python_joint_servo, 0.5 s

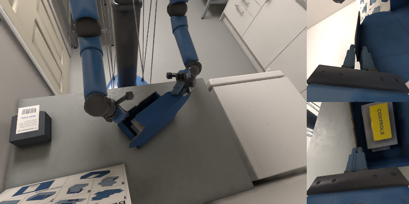R joints 3 19 71 25 -103 64, 503 -145 68, -21 42 -88, 90 44 0, 3. L joints 0 -5 81 117 -53 -61, 531 56 199, 67 -72 20, 52 25 -82, 18. Torso joints 839. Base. Camera 846 -206 756, -46 25 -85, 29 95 12
right.servo_j([0.050, 0.329, 1.243, 0.436, -1.803, 1.113])
right.gripper.move(0.003)
left.servo_j([0.001, -0.094, 1.417, 2.035, -0.929, -1.068])
left.gripper.move(0.018)
torso.move(0.839)
base.move(0.000, 0.000, 0.000)

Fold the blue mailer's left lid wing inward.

right.servo_j([0.053, 0.334, 1.235, 0.437, -1.806, 1.106])
right.gripper.move(0.000)
left.servo_j([0.224, -0.279, 1.792, 1.405, -0.969, -0.611])
left.gripper.move(0.002)
